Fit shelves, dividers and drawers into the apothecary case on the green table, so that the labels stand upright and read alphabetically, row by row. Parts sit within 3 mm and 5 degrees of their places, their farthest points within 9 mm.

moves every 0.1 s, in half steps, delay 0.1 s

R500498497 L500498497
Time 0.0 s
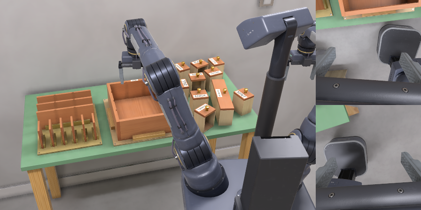C536 R651710589500600500600500505110e660644511 L479696560500600500600500505110e503642486

R500494497 L500494497
R501482499e500484500 L501482499e500484500
R501466499e500466500 L501466499e500466500
R501452499e500454500 L501452499e500454500
R500444497e500454500 L500444497e500454500
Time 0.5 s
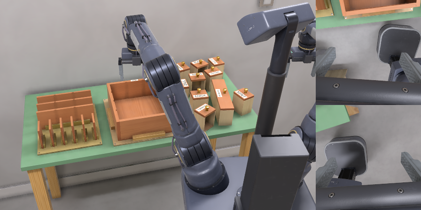C536 R651705589500600500600500505110e660641511 L479692560500600500600500505110e503639486

R500446497e500456500 L500446497e500456500
R500454497e500458500 L500454497e500458500
R501458499e500458500 L501458499e500458500
R501458499e500458500 L501458499e500456500
R500458497e500458500 L500458497e500456500
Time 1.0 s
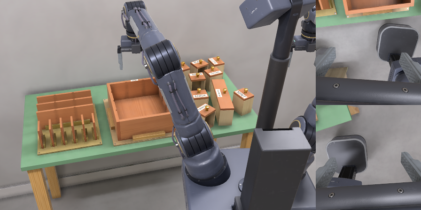C536 R651692589500600500600500505110e660629511 L479679560500600500600500505110e503628486

R500460497e500458500 L500460497e500458500
R500468497e500458503 L500468497e500458500
R500482497e500472503 L501482499e500470500
hold
hold
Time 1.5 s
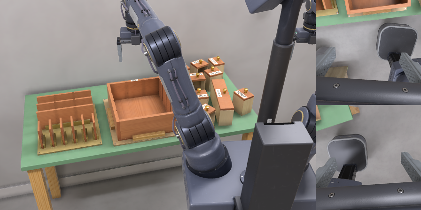C536 R651684588500600500600500505110e660619511 L479671560500600500600500505110e503617486

R501498499 L500498497
hold
hold
B499503507
B498508522
B497513537
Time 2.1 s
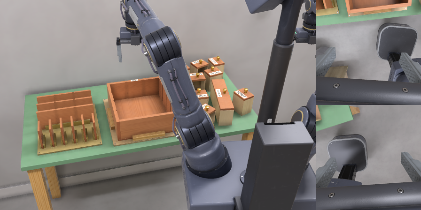C536 R649685589500600500600500506110e660619511 L477671559500600500600500506110e502617485

B497514540
B497511529
B500505514
B509502504
B523502505
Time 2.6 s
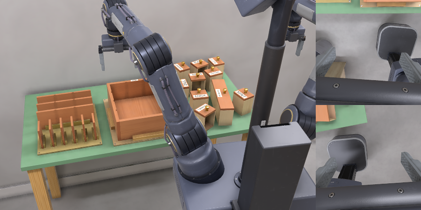C536 R632684594500600500599500516110e651619518 L464671546500600500599500516110e497617475

B536505509
B547508512
B557510514
B561510516
B565511517
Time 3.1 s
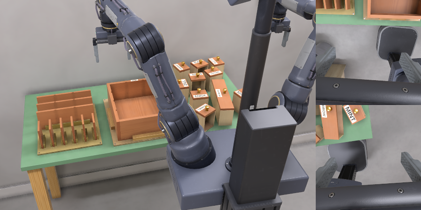C536 R621684617500600500598500520110e643619539 L455671564500600500598500520110e491617491

B562510516
B560510515
R500498497 B552509514
B543507511
B532505508
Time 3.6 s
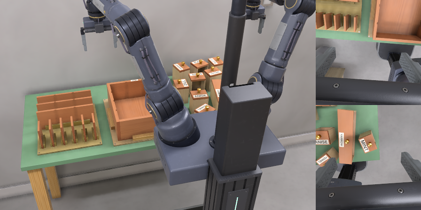C536 R602684649500600500597500525110e629619573 L440671587500600500597500525110e479617516

B518503505
hold
hold
hold
hold
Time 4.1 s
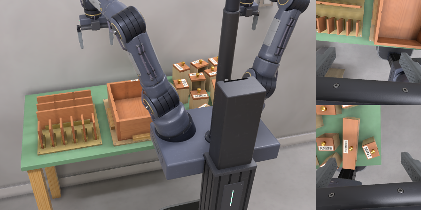C536 R599684655500600500597500526110e625619581 L437671590500600500596500526110e476617523

hold
hold
hold
hold
hold
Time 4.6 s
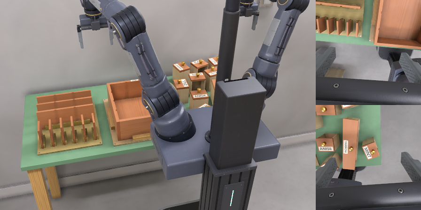C536 R598684656500600500597500526110e624619582 L436671591500600500597500526110e476617523

hold
R500514486 L490518499500490500500
R498530473 L476538499500476500500
R499550458 L460562501500462500500
R497564448 L451578503500452500500
R494572439 L445590503500446500500
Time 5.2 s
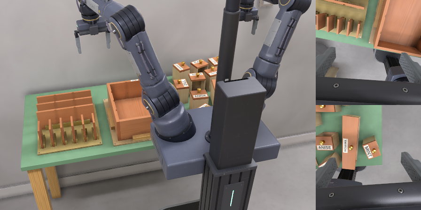C536 R598690651500600500597500526110e625618579 L432679591500600500591500541110e474617526

R494576437500498500500 L442594503501442501500
R495578435 L442594503501442501500
R495576435 L442590503501444501500
R495572438 L442590503501444501500
R497566445 L442592503501442501500
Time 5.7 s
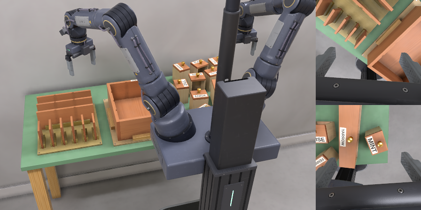C536 R597711635500600500596500527110e627617572 L417703592501600500560500580110e467620538

R497552456 L442594503500442500500
R499536469 L442594503500442500500
R501516484 L444590505500444503500
R501504493 L444592505500444503500
L448588503501448501500
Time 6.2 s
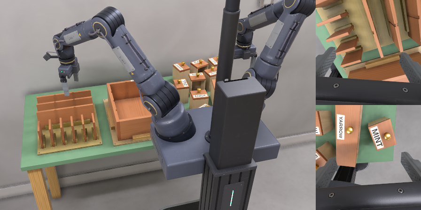C536 R596723626500600500596500527110e627617571 L401728594500600500512500599110e455630552

L452584501501452501460
L466566501501466501460
L482546502500482500460
L494522500500492500500
L501506499500498500460
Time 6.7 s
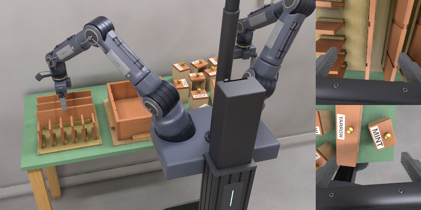C536 R596723626500600500596500527110e627617571 L390747595500600500476500597097e445642562

L503498497501500501460
L501498499501500501460
hold
hold
hold
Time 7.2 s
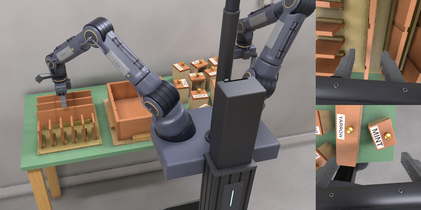C536 R596723626500600500596500527110e627617571 L390749594500600500475500597037e444643562

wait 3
R503500497 L504496498
hold
L503496497
hold
R503498497
L501500499
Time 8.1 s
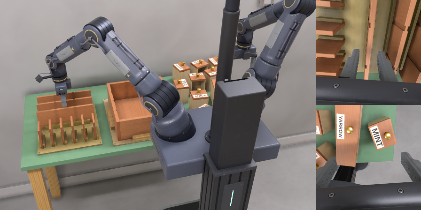C536 R596723626500600500596500527110e627617571 L390748594500600500475500597030e445642562

L500516500
L500534500
L501546501
L503546500
L501542499
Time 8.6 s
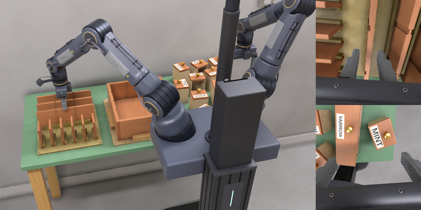C536 R596722625500600500596500527110e627617570 L390754595500600500475500597030e443646564

L501534499
L501520499
hold
hold
L501498499500500500470
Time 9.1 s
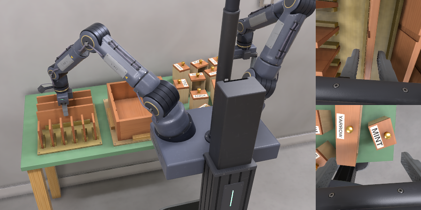C536 R596722625500600500596500527110e627617570 L390762595500600500475500597030e440650566

hold
hold
hold
hold
hold
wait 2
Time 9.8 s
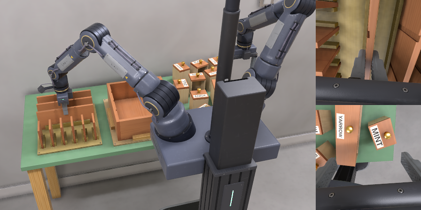C536 R596722625500600500596500527110e627617570 L390762595500600500475500597009e440650566

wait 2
L501474499
L501448499
L501416499
L504400498500502500500
R503500500 L508388500500506500500
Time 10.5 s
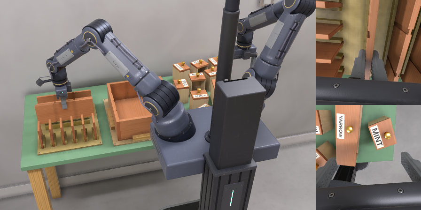C536 R596722625500600500596500527110e627617570 L390750595500600500475500597009e443645564

L516390498500514500500
L537404499500534500500
L558428500500554500500
L569460499500564500500
L572482499500568500500
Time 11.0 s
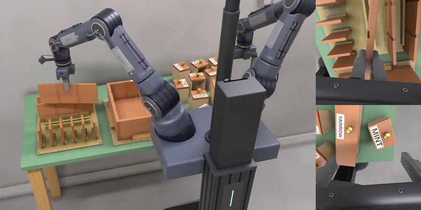C536 R596723626500600500596500527110e627617571 L399727595500600500504500600009e453631555

L572494499500570500500
L574496501500570500500
L572498499499570499500
L575498499499572499500
L574498498500568500500
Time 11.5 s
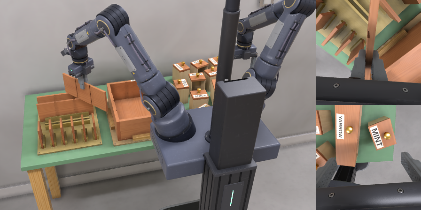C536 R596723626500600500596500527110e627617571 L418726595500600500564500577009e460625547

L574498498500568500500
L574496498500570500500
L572496499500570500500
L572498499501568499500
L572498499501568499500
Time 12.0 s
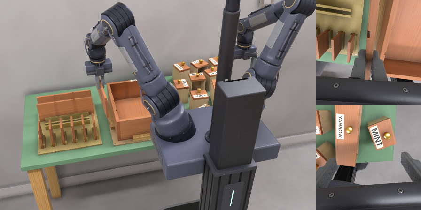C536 R596723626500600500596500527110e627617571 L437726596500600500597500524009e466621540

L571498498500568500500
L571498498500570500500
L574498498499570499500
L574496498500570500500
L575498499500570500500
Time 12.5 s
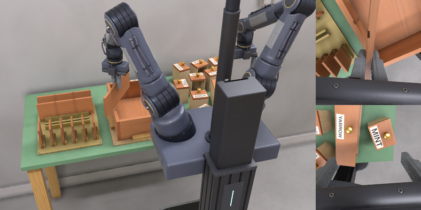C536 R596723626500600500596500527110e627617571 L455726596500600500593500462009e469619536

L572498499500568500500
L571498498500568500500
L574498498501570499500
L568502498501564499500
L562506498500558500500
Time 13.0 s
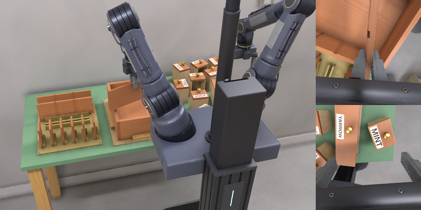C536 R596723626500600500596500527110e627617571 L474726596500600500553500415009e471618535

L548514499500546500500
L532520498499530499500
L516514498499514499500
L504504498500506500500
hold
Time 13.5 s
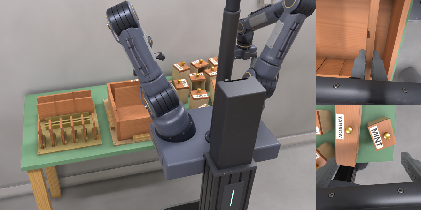C536 R596723626500600500596500527110e627617571 L483730596500600499525499403009e470619540

L500498497
hold
hold
L500500497
hold
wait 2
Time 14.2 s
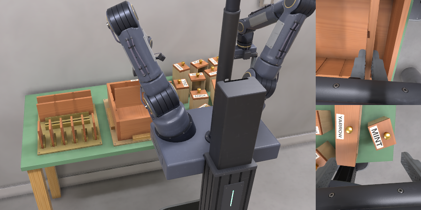C536 R596723626500600500596500527110e627617571 L483730596500600500524500403009e470619540

L500510497
L500522497500498500500
L499524499
L500518500
L500516497
L501516496
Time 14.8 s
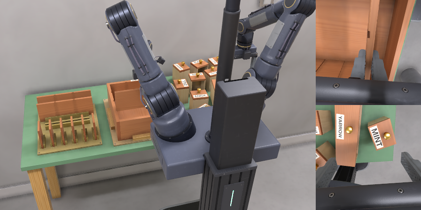C536 R596723626500600500596500527110e627617571 L483735596500600500525500403009e468620544

hold
hold
L500500497
hold
L500504497
L500520497e488510519
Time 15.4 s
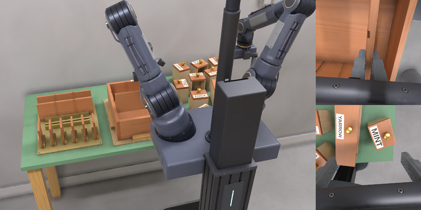C536 R596723626500600500596500527110e627617571 L483737596500600500525500403009e468621546

L500540497
L500556497
L500566497
L500568497
L500564497
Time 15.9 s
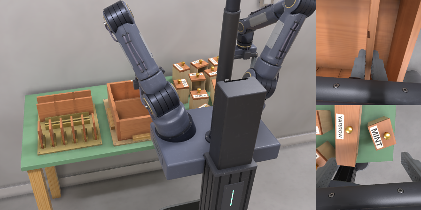C536 R596723626500600500596500527110e627617571 L483750596500600500525500403009e464625556

L501548496
L501532496
L501524496
L500520497
L500512497
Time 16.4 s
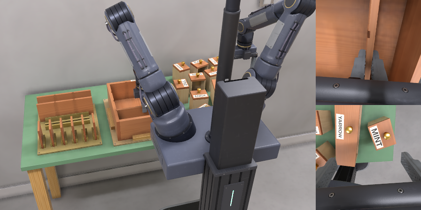C536 R596723626500600500596500527110e627617571 L483760596500600500525500403009e464630568

hold
hold
L500502497
L500500497500500500521
R500498497
hold
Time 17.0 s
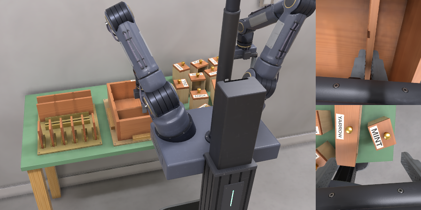C536 R596723626500600500596500527110e627618571 L483760596500600500525500403010e464631569

hold
hold
hold
L500494500
L501476499
L499454499
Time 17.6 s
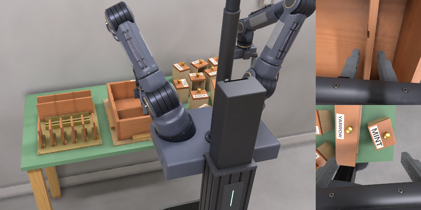C536 R596723626500600500596500527110e627617571 L483760596500600500525500403030e464631569

L493430499
L479416502
L445434506
L413464511
L392488516
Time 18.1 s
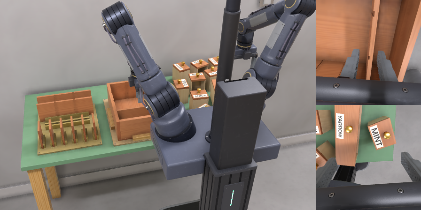C536 R596723625500600500596500527110e627617571 L475743597500600500525500403030e464624551

L386498516
L390504515
L390504515
L390502515
L393502515
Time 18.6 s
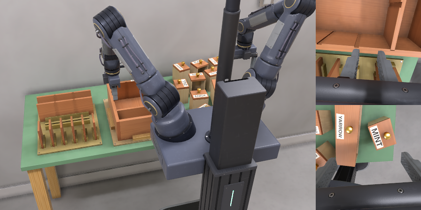C536 R596723626500600500596500527110e627617571 L446743601501600500525500403030e457627548

L389502516
L390502515
L389502516
L390502515
L393502515
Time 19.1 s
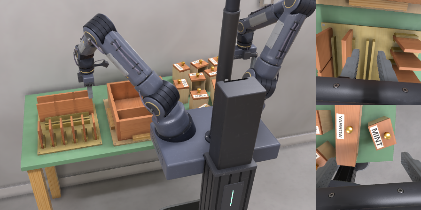C536 R596723626500600500596500527110e627617571 L417744605501600500525500403030e447635551

L392502516
L396506517
L404508514
L430514511
L456518506
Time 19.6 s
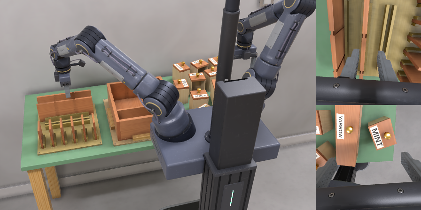C536 R596723626500600500596500527110e627617571 L390746609501600500525499403030e437649557

L482512502
hold
L501498499
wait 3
L503496500
hold
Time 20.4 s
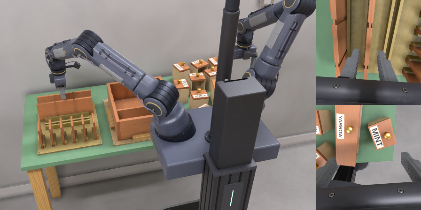C536 R596723626500600500596500527110e627617571 L386749610500600500525500403030e434654559

L503496500
hold
hold
L504516498
L504534498
L504546498
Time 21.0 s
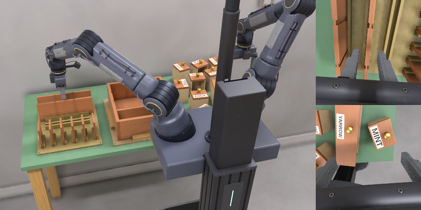C536 R596723625500600500596500527110e627617571 L386749610500600500525500403030e434655559

L501546499
L501542499
L500534497
L500518497
L501506499
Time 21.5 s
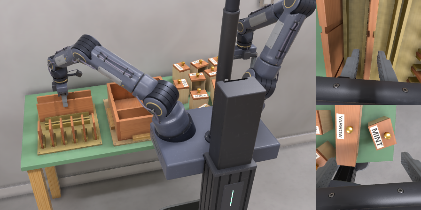C536 R596723626500600500596500527110e627617571 L387761610500600500525500403030e432660561

hold
L501498499500500500470
hold
hold
hold
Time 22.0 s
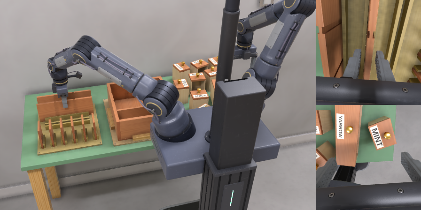C536 R596723626500600500596500527110e627617570 L387762610500600500525500403018e431661561

hold
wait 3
L504476498
L504452498
L501422499
L501404499
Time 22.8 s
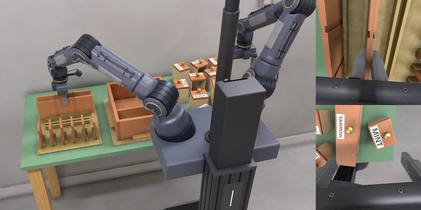C536 R596723626500600500596500527110e627617570 L387758610500600500525500403009e432659560

L507390501
L520392502
L545406501
L571422501
L595450501
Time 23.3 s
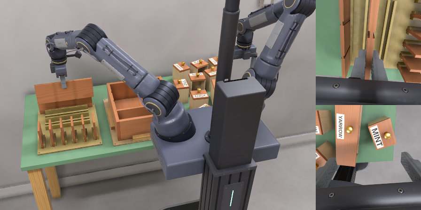C536 R596723626500600500596500527110e627617571 L391733610500600500525500403009e440645556

L605476503
L609492504
L610496502
L610498502
L610498502
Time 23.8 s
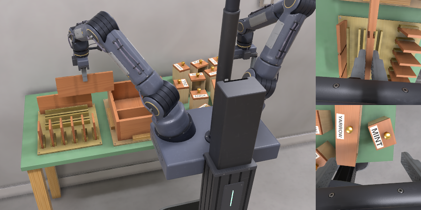C536 R596723626500600500596500527110e627617571 L417726612500600500525500403009e451632550

L612498504
L610496502
L612496504
L612498504
L612498504
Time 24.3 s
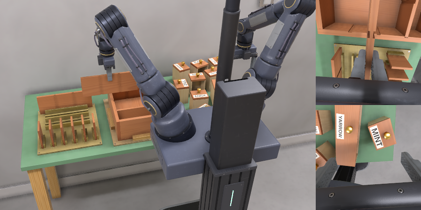C536 R596723626500600500596500527110e627617571 L446726613500600500525500403009e459626548

L610498502
L602502503
L592508501
L569516499
L544518500e496508521
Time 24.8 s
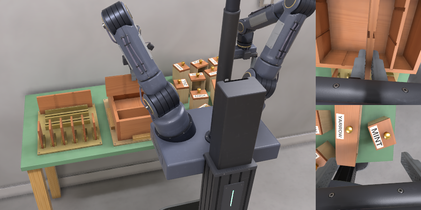C536 R596723626500600500596500527110e627617571 L473727615500600500525500403009e464624551

L520512499
hold
L500500497
hold
hold
L499508499
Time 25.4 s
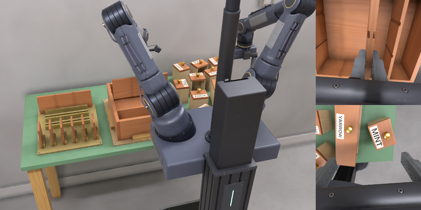C536 R596723626500600500596500527110e627617571 L478730615500600500525500403009e464625554

L499520499
L500522497
L500518497
L500514497
L500514497
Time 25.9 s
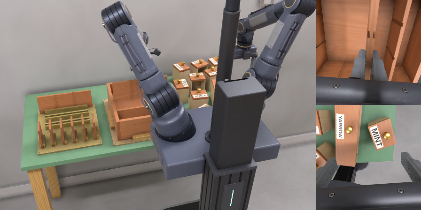C536 R596723626500600500596500527110e627617571 L478735615500600500525500403009e463626556

hold
hold
hold
L500522497
L500544497
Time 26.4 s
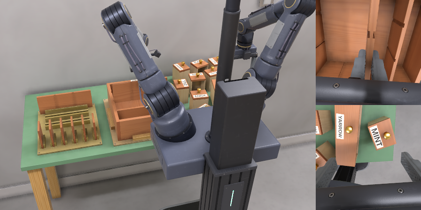C536 R596723626500600500596500527110e627617571 L478736615500600500525500403009e463626558

L500562497
L500570497
L500572497
L500570497
L501554496
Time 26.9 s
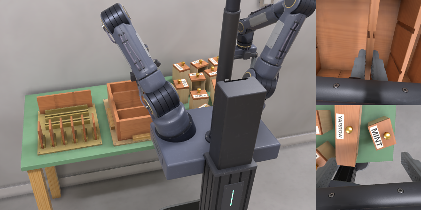C536 R596723626500600500596500527110e627617571 L478751615500600500525500403009e460632568

L501538496
L500526497
L500522497
L500514497
hold
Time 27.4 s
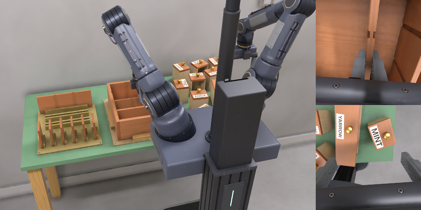C536 R596723626500600500596500527110e627617571 L478760615500600500525500403009e460637575

hold
L500502497
L500500497500500500521
L500498497
hold
hold
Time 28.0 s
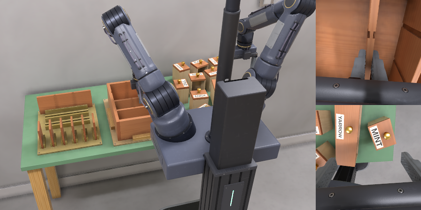C536 R596723626500600500596500527110e627618571 L478760615500600500525500403009e460637574

hold
hold
L501496499
L501478499
L499454499
